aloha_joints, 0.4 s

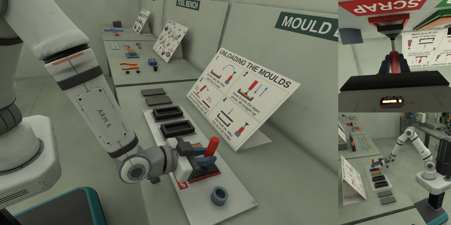R joints 50 33 122 -44 -59 18, 555 -381 85, 95 -21 -22, 21 98 0, 22. Torso joints 426. Base. Camera 256 -567 452, 49 65 -58, 83 -54 9
[0.872, 0.569, 2.137, -0.775, -1.022, 0.307, 0.20, 0.426, 0.000, 0.000, 0.000]

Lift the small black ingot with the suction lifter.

[0.863, 0.582, 2.125, -0.775, -0.988, 0.309, 0.11, 0.426, 0.000, 0.000, 0.000]
